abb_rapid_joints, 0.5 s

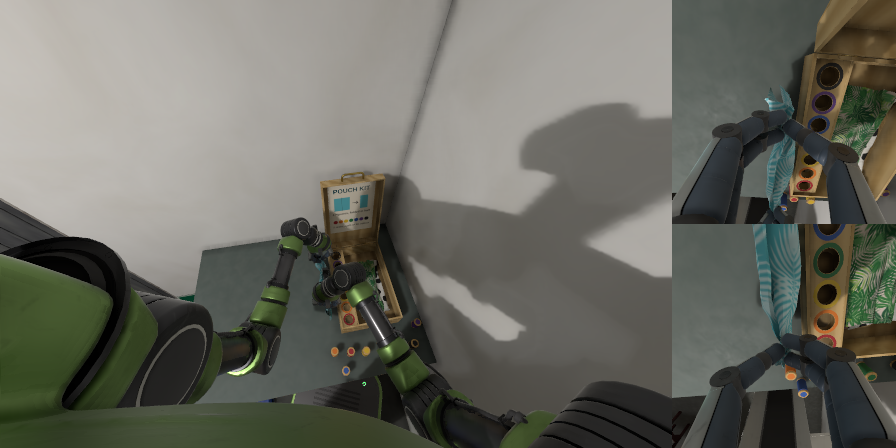R joints -42 0 97 38 -83 110, 339 101 168, 0 0 -100, 37 -93 0, 0, tips 0 -8 145, 12 6 145, -12 6 145. L joints 2 3 94 37 -83 110, 508 169 168, 0 0 -100, 37 -93 0, 0, tips 0 8 144, 12 -5 144, -12 -6 145. Torso joints 820. Base. Camera 104 17 1016, 56 12 -82, 22 -98 0
T_ROB_R: MoveAbsJ [-42.0,-0.1,97.1,37.6,-82.7,109.9], vmax, fine, tool0;
T_ROB_R: g_MoveTo 0.0;
T_ROB_R: Set_thumb [0.0,-7.8,144.5];
T_ROB_R: Set_index [11.5,6.3,145.0];
T_ROB_R: Set_middle [-11.5,6.0,144.9];
T_ROB_L: MoveAbsJ [1.8,2.9,93.9,37.3,-82.7,110.1], vmax, fine, tool0;
T_ROB_L: g_MoveTo 0.0;
T_ROB_L: Set_thumb [0.0,7.9,144.5];
T_ROB_L: Set_index [11.5,-5.4,144.5];
T_ROB_L: Set_middle [-11.5,-5.9,144.6];
Set_torso [820.3];
Set_base [0.0,0.0,0.0];

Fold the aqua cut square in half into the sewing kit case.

T_ROB_R: MoveAbsJ [-39.4,-1.0,97.4,38.1,-83.8,107.5], vmax, fine, tool0;
T_ROB_R: Set_thumb [0.0,-5.9,143.8];
T_ROB_R: Set_index [11.5,4.7,144.4];
T_ROB_R: Set_middle [-11.5,4.4,144.2];
T_ROB_L: MoveAbsJ [-0.5,4.1,91.8,36.9,-80.5,111.3], vmax, fine, tool0;
T_ROB_L: Set_thumb [0.0,6.4,143.8];
T_ROB_L: Set_index [11.5,-4.1,143.6];
T_ROB_L: Set_middle [-11.5,-4.4,143.7];
